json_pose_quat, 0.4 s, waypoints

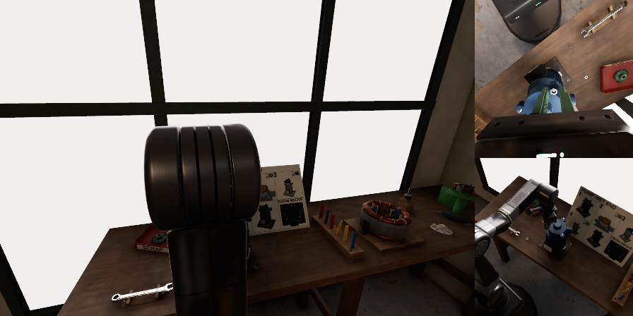R 476 -6 985, 0 0 -100, 37 93 0, 21. Base. Camera -76 -9 1350, 95 -9 -30, -10 -100 0
{"arm": {"position": [0.476, -0.006, 0.985], "rotation": [0.001, -0.189, -0.982, 0.001], "gripper": 0.021}, "base": [0.000, 0.000, 0.000]}

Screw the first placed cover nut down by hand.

{"arm": {"rotation": [-0.003, -0.245, -0.969, 0.001], "gripper": 0.000}}
